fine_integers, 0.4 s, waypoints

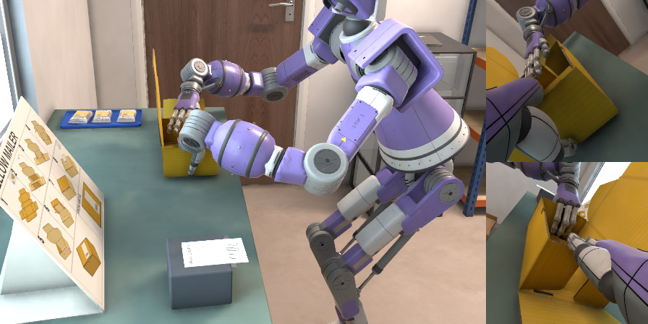R 541 -115 836, 0 34 -94, 35 88 32, 28, tips 52 105 74, 26 143 97, 4 153 102, -17 144 99. L 554 126 843, 15 -19 -97, 2 98 -19, 4, tips 15 -42 122, 22 -60 124, 4 -60 124, -12 -61 122. Base. Camera 613 1393 1480, -14 -89 -44, -99 14 2
54113,-11505,83610,-5368,-29926,-5252,2801,5180,10520,7360,2640,14335,9701,437,15306,10213,-1736,14352,9899,55425,12623,84330,31,29752,-2912,358,1549,-4156,12200,2178,-5992,12421,439,-6034,12431,-1234,-6129,12181,0,0,0

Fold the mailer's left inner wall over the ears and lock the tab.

54075,-11543,82872,-5405,-29897,-4918,2836,5046,10427,7576,2559,14215,9814,432,15319,10199,-1781,14543,9710,55527,12650,84437,-50,29628,-3970,0,1849,-6450,11005,2059,-4603,11860,442,-4936,11920,-1163,-5593,11958,-10,-35,4
